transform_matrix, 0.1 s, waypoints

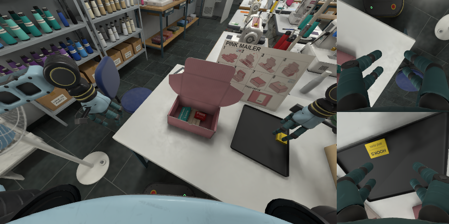R 387 -489 893, 1 2 -100, -67 74 1, 71, tips 19 -43 131, 19 44 131, -19 43 131, -19 -44 131. L 361 242 951, 0 -18 -98, 0 98 -18, 40, tips 19 28 131, 19 -28 131, -19 -27 131, -19 28 131. Base. Head 3 53. Camera 126 3 1331, 60 3 -80, 6 -100 0
right matrix: -0.741 -0.672 0.007 0.387 -0.672 0.741 0.020 -0.489 -0.018 0.010 -1.000 0.893; gripper: 0.071; thumb: 0.019 -0.043 0.131; index: 0.019 0.044 0.131; middle: -0.019 0.043 0.131; ring: -0.019 -0.044 0.131
left matrix: -1.000 0.003 0.000 0.361 0.003 0.985 -0.175 0.242 -0.001 -0.175 -0.985 0.951; gripper: 0.040; thumb: 0.019 0.028 0.131; index: 0.019 -0.028 0.131; middle: -0.019 -0.027 0.131; ring: -0.019 0.028 0.131
base: 0.000 0.000 0.000
head: 0.056 0.924

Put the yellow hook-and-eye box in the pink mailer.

right matrix: -0.577 -0.817 -0.001 0.393 -0.817 0.577 0.004 -0.530 -0.003 0.003 -1.000 0.882; thumb: 0.019 -0.045 0.131
left matrix: -1.000 0.006 -0.007 0.361 0.007 0.986 -0.168 0.242 0.006 -0.168 -0.986 0.951; gripper: 0.039; middle: -0.019 -0.028 0.131
base: 0.000 0.000 0.001
head: 0.057 0.921
